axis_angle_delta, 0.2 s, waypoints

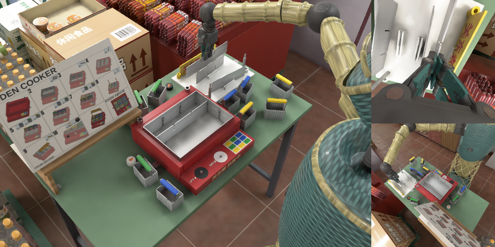R 883 -533 107, 1 0 -100, 99 -12 1, 2. Base. Camera 79 664 1233, 41 -52 -75, -79 -61 0

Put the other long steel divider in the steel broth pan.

position: -0.7 1.4 5.5; rotation: -0.64 0.70 0.31 0.2; gripper: 0.0
base: 0.0 0.0 0.0
